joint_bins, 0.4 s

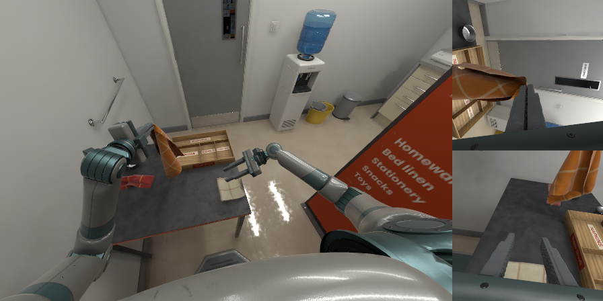R joints 21 39 -37 98 98 -62 -70, 513 -101 970, 0 87 -50, 100 -1 0, 50. L joints 22 21 -19 141 8 -85 124, 628 184 1241, 92 -17 -34, 36 11 93, 2. Torso joints 914. Base. Head -12 50. Camera 130 -17 1634, 62 -13 -77, -21 -98 0

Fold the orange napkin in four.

128 128 128 128 128 128 128 99 128 128 129 128 128 128 128 0 128 128 128 128 128 128
